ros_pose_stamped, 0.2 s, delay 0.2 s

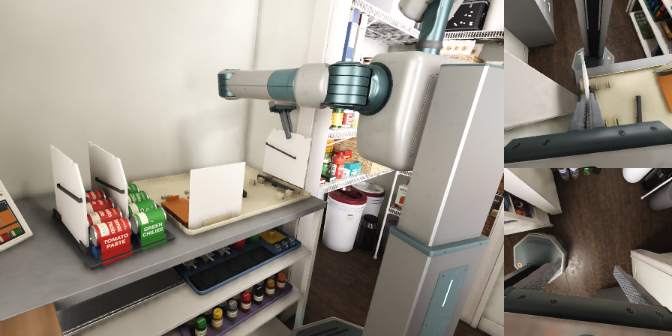R 278 -499 142, 0 0 -100, 0 -100 0, 128. L 549 89 253, -44 -14 -89, -30 95 0, 6. Base. Camera -527 752 467, 87 -40 -29, -39 -92 10
right_pose: {position: {x: 0.2780, y: -0.4986, z: 0.1421}, orientation: {x: -1.000, y: 0.000, z: 0.001, w: 0.001}}
right_gripper: {position: 0.1280}
left_pose: {position: {x: 0.5488, y: 0.0887, z: 0.2531}, orientation: {x: 0.149, y: -0.960, z: 0.039, w: 0.235}}
left_gripper: {position: 0.0058}
base: {forward: 0.0000, left: 0.0000, turn_left: 0.000}

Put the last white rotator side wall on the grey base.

right_pose: {position: {x: 0.2779, y: -0.4980, z: 0.1424}, orientation: {x: -1.000, y: 0.000, z: 0.001, w: 0.001}}
left_pose: {position: {x: 0.5243, y: 0.1750, z: 0.2787}, orientation: {x: 0.003, y: -0.981, z: 0.057, w: 0.183}}
left_gripper: {position: 0.0000}
base: {forward: 0.0000, left: -0.0001, turn_left: 0.000}
